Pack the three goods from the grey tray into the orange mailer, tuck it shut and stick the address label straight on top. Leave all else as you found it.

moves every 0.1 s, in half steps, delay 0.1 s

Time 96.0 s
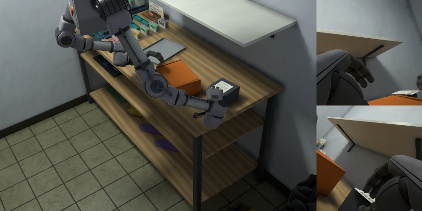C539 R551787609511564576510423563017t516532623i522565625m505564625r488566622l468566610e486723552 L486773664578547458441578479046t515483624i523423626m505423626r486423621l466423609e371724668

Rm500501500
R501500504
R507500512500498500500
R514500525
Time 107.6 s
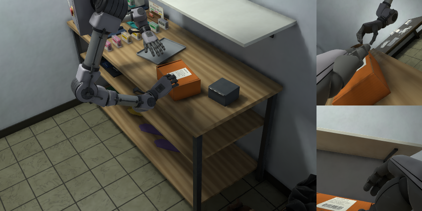C539 R500773624535549580562424519032t515523624i523570626m505571625r487571622l467572610e417721544 L474779702514594469462534586030t556396574i530357597m505346602r480356598l456378586e389726710

R505470438502470499500 L495496504
R504478451502474499500
R504486468500484500500
R502494488500492500500
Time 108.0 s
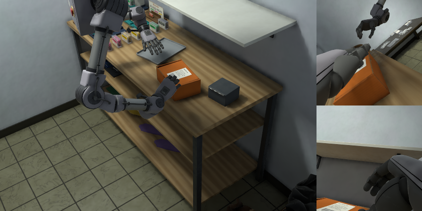C539 R500768614521548585558424529032t515523624i523570626m505571625r487571622l467572610e426716529 L474778703514594469462534586030t556396574i530357597m505346602r480356598l456378586e388725711

R499498498
hold
hold
hold
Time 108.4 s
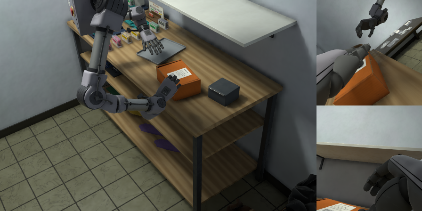C539 R500767614519548585557424530032t515523624i523570626m505571625r487571622l467572610e426716528 L474778703514594469462534586030t556396574i530357597m505346602r480356598l456378586e388725711

hold
hold
hold
hold
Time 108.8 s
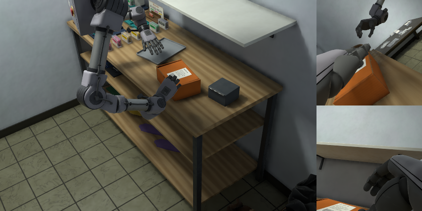C539 R500767614520548585557424530032t515523624i523570626m505571625r487571622l467572610e426716528 L474778703514594469462534586030t556396574i530357597m505346602r480356598l456378586e388725711

hold
hold
hold
hold
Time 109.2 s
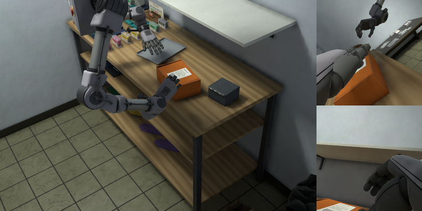C539 R500767614520548585557424530032t515523624i523570626m505571625r487571622l467572610e426716528 L474778703514594469462534586030t556396574i530357597m505346602r480356598l456378586e388725711

done
